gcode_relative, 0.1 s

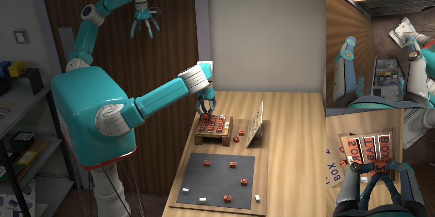R 499 -135 128, -7 -8 -99, 1 100 -8, 20, tips 0 -23 122, 23 0 122, 0 11 118, -11 0 118. L 420 301 419, 0 0 -100, 0 -100 0, 126, tips 0 73 123, 73 0 123, 0 -73 123, -73 0 123. Base. Camera -295 -1533 1092, 33 80 -50, 89 -44 -11

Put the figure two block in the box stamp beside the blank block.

T1 G91 G1 X1.9 Y7.9 Z-5.8 A0.3 B0.0 C0.9 S5.3
